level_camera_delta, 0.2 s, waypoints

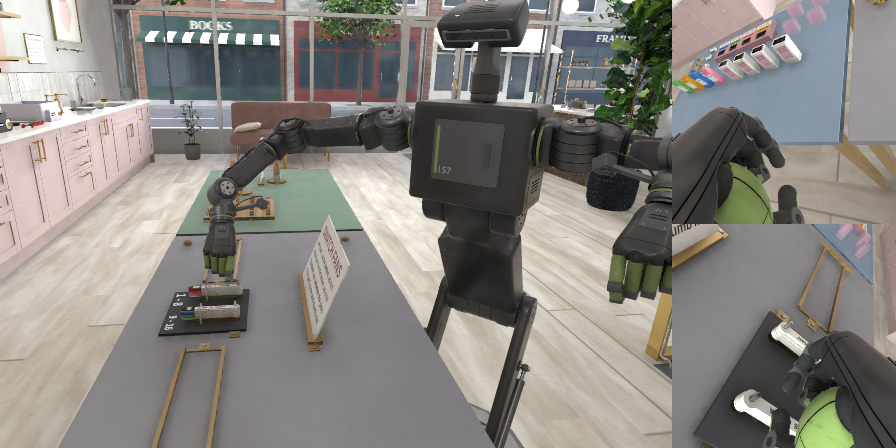R -258 499 1037, -1 100 0, 16 0 -99, 8, tips 17 31 106, 18 63 107, 7 43 74, -10 40 66, -21 39 59. L 402 294 562, 0 100 -1, 74 1 67, 8, tips 17 -30 107, 18 -64 108, 7 -43 74, -10 -40 66, -22 -39 60. Base. Camera 561, 1 32 95, 100 -2 0

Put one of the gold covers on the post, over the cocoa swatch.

R500483500500500500501t500500500i500500500m500500500r500500500l500500500 L500500500500500500499t500500500i500500500m500500500r500500500l501500500 B500500500
